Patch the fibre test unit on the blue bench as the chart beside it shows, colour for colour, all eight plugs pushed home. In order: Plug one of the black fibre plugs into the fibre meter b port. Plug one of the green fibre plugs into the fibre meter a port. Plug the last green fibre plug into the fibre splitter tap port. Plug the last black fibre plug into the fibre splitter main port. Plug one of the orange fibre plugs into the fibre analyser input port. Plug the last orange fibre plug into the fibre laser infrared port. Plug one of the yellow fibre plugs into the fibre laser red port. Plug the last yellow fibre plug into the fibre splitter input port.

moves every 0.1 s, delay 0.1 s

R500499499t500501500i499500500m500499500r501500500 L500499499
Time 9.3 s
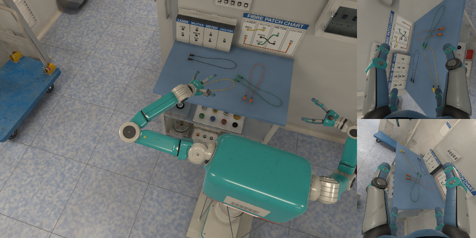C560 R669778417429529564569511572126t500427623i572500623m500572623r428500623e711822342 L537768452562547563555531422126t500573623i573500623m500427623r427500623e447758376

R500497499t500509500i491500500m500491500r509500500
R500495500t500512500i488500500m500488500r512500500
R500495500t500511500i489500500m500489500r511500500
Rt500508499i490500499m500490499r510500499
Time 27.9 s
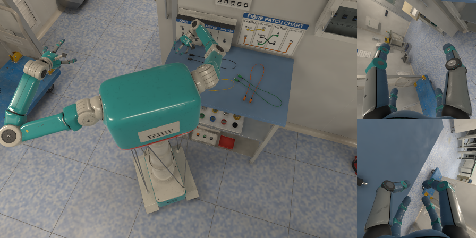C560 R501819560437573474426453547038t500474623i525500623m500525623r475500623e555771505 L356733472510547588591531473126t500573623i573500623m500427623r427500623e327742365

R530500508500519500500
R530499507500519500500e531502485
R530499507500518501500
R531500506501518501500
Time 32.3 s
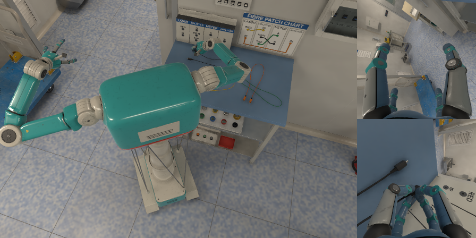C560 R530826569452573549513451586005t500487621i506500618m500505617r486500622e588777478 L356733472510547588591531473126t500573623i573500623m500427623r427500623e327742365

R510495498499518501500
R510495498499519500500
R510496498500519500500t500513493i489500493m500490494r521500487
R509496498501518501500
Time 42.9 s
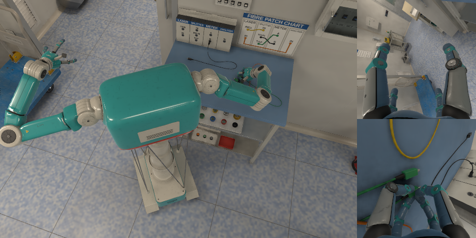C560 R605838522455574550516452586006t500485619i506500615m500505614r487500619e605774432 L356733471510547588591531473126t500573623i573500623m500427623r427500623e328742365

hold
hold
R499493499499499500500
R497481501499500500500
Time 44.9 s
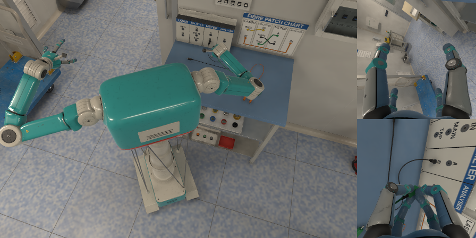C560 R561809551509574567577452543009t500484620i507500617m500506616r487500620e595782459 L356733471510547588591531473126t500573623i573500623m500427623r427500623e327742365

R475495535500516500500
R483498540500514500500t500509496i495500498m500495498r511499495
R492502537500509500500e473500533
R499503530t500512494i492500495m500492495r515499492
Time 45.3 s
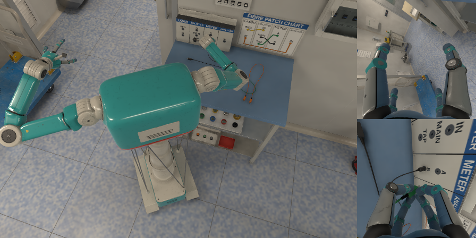C560 R552808567524574563584452524009t500484621i507500617m500507617r487500620e580786478 L356733472510547588591531473126t500573623i573500623m500427623r427500623e327742365

R503503522t500514493i489500493m500489493r518499489
R503502514t500513494i490500494m500491494r517499490
R502500507t500509496i496500498m500497498r511499494
Rr511499494
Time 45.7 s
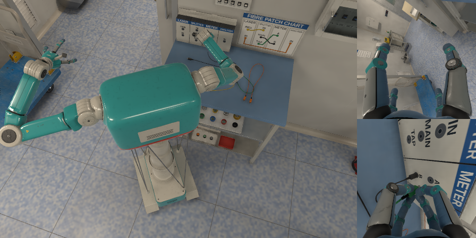C560 R553809575525574563585452523007t500485621i506500617m500505617r487500620e578785482 L356733472510547588591531473126t500573623i573500623m500427623r427500623e327742365

Rr511499494
Rr511499494
R500499501m500496498r511499494
R501498507503502499500r511499494
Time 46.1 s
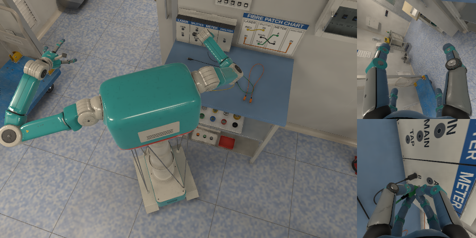C560 R553809576524574563585452523008t500484621i507500618m500506617r487500620e578785482 L356733472510547588591531473126t500573623i573500623m500427623r427500623e327742365

R502496514505503499500r511498494
R503497515504502499500r511498494
R503499512r511498494
R502499508r511498494
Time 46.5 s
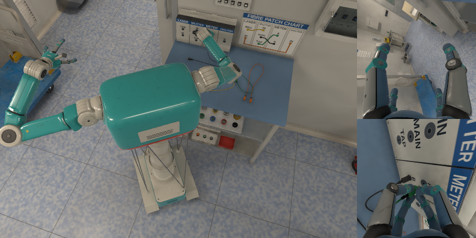C560 R554809581527570566584450519008t500484621i507500618m500506617r487500620e575784484 L356733472510547588591531473126t500573623i573500623m500427623r427500623e327742365

R502498507r511498494
R502499506r511498494
R502499505r511498494
Rt500511494i492500495m500493496r515498492
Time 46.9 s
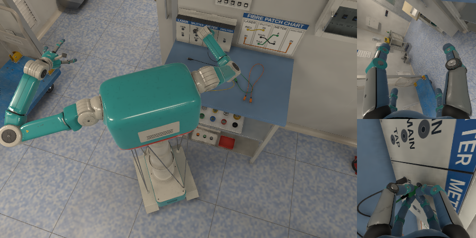C560 R555809584527570566584450519008t500485621i507500618m500506617r487500620e574784486 L356733471510547588591531473126t500573623i573500623m500427623r427500623e327742365

Rt500514492i489500492m500489493r519498488
Rt500516490i486500489m500486490r522498485
Rt500518488i483500487m500484488r525498482
Rt500521486i479500483m500481484r529498477
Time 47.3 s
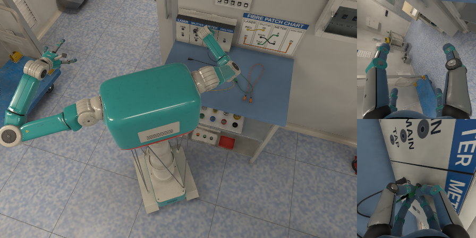C560 R555809584527570566584450519006t500486620i506500617m500505616r487500620e574784486 L356733471510547588591531473126t500573623i573500623m500427623r427500623e327742365

R501499505502500500500i480500484r529498478
R502500508503500499500r529498477
R503500510504500499500m500482485r530499477
R503500510506500499500t500519487r530499477
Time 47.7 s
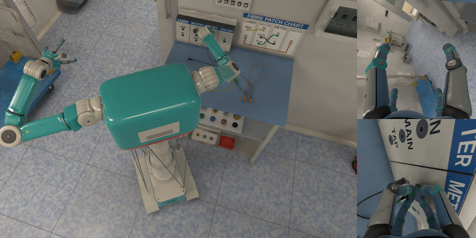C560 R555809585528569567584449518004t500486620i506500616m500504616r487500620e574784486 L356733471510546588591531473126t500573623i573500623m500427623r427500623e327742365

R503501510506500499500r529499477
R503501508505500499500
R502500506
R501500502
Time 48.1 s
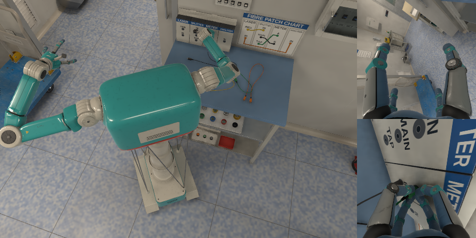C560 R556809586529564571583447515004t500487619i506500616m500504616r487500620e574785485 L356733471510546588591531473126t500573623i573500623m500427623r427500623e327742365

R500499499
R499498496
R499498496
Rt500517490i483500488m500484489r527500481
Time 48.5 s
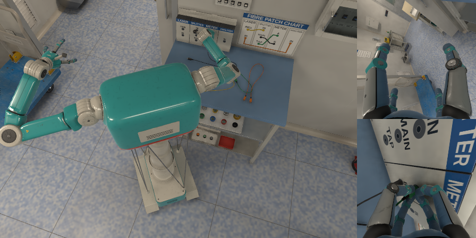C560 R556809586529563572583446514004t500487620i506500616m500504616r487500620e574786484 L356733472510547588591531473126t500573623i573500623m500427623r427500623e327742365

Rt500519487i480500484m500482485r529500477
hold
Ri480500484
R500499501
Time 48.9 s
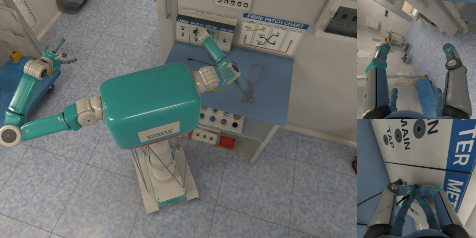C560 R556809586529563572583446514004t500486620i506500616m500504616r487500621e574786484 L356733472510547588591531473126t500573623i573500623m500427623r427500623e327742365

R501500505
R502500507
R502501509t500515491i485500489m500486489r524500484e499496505
R502500507t500505498i494500497m500495497r509500496
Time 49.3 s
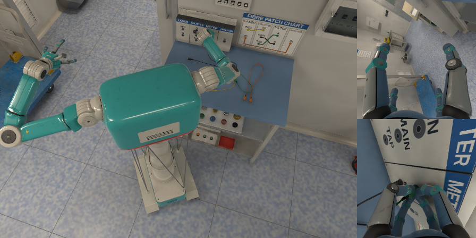C560 R556809586529564572583446514004t500487620i506500616m500504616r487500620e574785485 L356733471510546588591531473126t500573623i573500623m500427623r427500623e327742365

R501499504t500499500i501500500m500501500r499500500
R501499503t500498500i502500500m500502500r498500500
R501499502t500498500i502500500m500502500
R501499501i502500500
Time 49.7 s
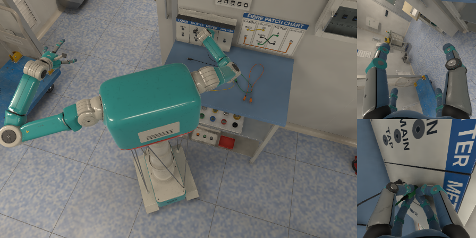C560 R556809586529564572583446514008t500485620i507500617m500507617r484500621e574785485 L356733471510547588591531473126t500573623i573500623m500427623r427500623e327742365

Rt500499500
hold
Ri503500501
hold
hold
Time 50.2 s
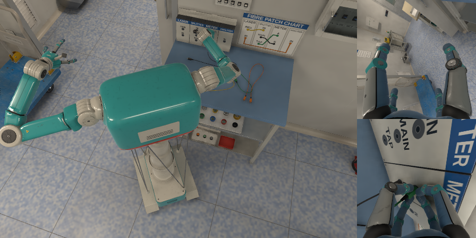C560 R556809586529563572583446514012t500483620i507500616m500508617r484500621e575785485 L356733471510547588591531473126t500573623i573500623m500427623r427500623e327742365

R498491492t500494501i513500504m500508502r494500501
R497482482499499500500t500491503i518500506m500511504r491500502
R501478468497496501500t500491503m500513505r489500502
R508479457495493502500t500496502i510500503m500511504r493500501
